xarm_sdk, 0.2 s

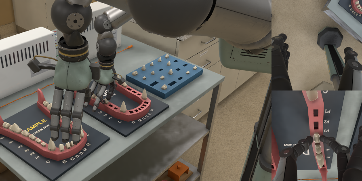R 501 -242 66, 0 2 -100, 44 90 2, 14, tips 0 -17 145, 23 94 136, 0 14 147, -23 93 137. L 425 318 402, 0 0 -100, 0 -100 0, 126, tips 0 76 145, 23 -74 147, 0 -74 147, -23 -74 147. Base. Camera 203 929 882, 13 -83 -54, -98 -18 5
right.set_servo_cartesian([501.3, -242.4, 65.9, 178.8, -0.6, 153.7])
right.set_gripper_position(95)
right.move_thumb(0.0, -17.4, 144.6)
right.move_index(23.0, 93.6, 136.4)
right.move_middle(0.0, 14.5, 146.9)
right.move_ring(-23.0, 92.6, 136.9)
left.set_servo_cartesian([424.9, 317.7, 402.3, 180.0, 0.1, 0.1])
left.set_gripper_position(850)
left.move_thumb(0.0, 75.7, 144.9)
left.move_index(23.0, -74.0, 146.6)
left.move_middle(0.0, -74.0, 146.6)
left.move_ring(-23.0, -74.0, 146.6)
base.move(0.0, 0.0, 0.0)

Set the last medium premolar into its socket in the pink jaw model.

right.set_servo_cartesian([500.3, -244.6, 77.1, 178.9, -0.6, 153.7])
right.set_gripper_position(127)
right.move_thumb(0.0, -19.8, 144.6)
right.move_index(23.0, 97.6, 133.4)
right.move_middle(0.0, 17.5, 147.0)
right.move_ring(-23.0, 97.6, 133.9)
left.set_servo_cartesian([424.7, 317.7, 402.5, 180.0, 0.1, 0.1])
base.move(0.0, -0.1, 0.0)
